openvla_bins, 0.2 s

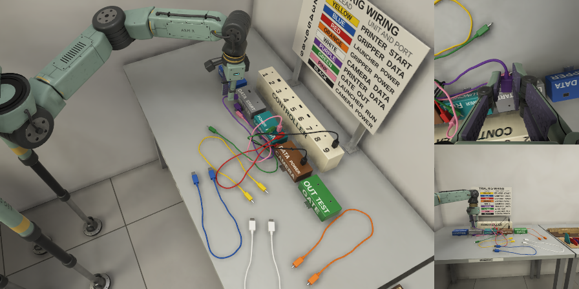R 42 -168 1067, -4 58 82, -21 -80 56, 17. Base. Camera 896, 0 -57 -82

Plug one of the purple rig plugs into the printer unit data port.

129 121 125 128 164 195 0 128 128 128
